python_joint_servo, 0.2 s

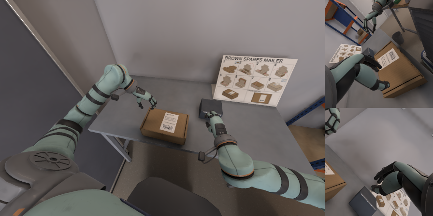R joints 52 45 -71 137 4 -92 109, 436 -32 181, 66 25 -71, 66 25 71, 14, tips 12 26 104, 18 53 106, 4 52 105. L joints 29 54 -4 114 122 -109 2, 424 254 166, 1 0 -100, -30 96 0, 40, tips 13 -13 105, 18 -66 105, 3 -66 105. Torso joints 264. Base. Head 22 43. Camera 123 32 568, 60 28 -75, 38 -93 -4
right.servo_j([0.904, 0.792, -1.234, 2.393, 0.071, -1.608, 1.905])
right.gripper.move(0.014)
right.move_thumb(0.012, 0.026, 0.104)
right.move_index(0.018, 0.053, 0.106)
right.move_middle(0.004, 0.052, 0.105)
left.servo_j([0.505, 0.941, -0.067, 1.985, 2.135, -1.898, 0.029])
left.gripper.move(0.040)
left.move_thumb(0.013, -0.013, 0.105)
left.move_index(0.018, -0.066, 0.105)
left.move_middle(0.003, -0.066, 0.105)
torso.move(0.264)
base.move(0.000, 0.000, 0.000)
head.move(0.387, 0.751)

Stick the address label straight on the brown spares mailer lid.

right.servo_j([0.904, 0.791, -1.232, 2.394, 0.073, -1.611, 1.904])
right.gripper.move(0.015)
right.move_thumb(0.012, 0.025, 0.105)
right.move_middle(0.004, 0.051, 0.105)
left.servo_j([0.405, 1.038, 0.049, 1.994, 2.258, -1.921, -0.024])
left.move_middle(0.004, -0.066, 0.105)
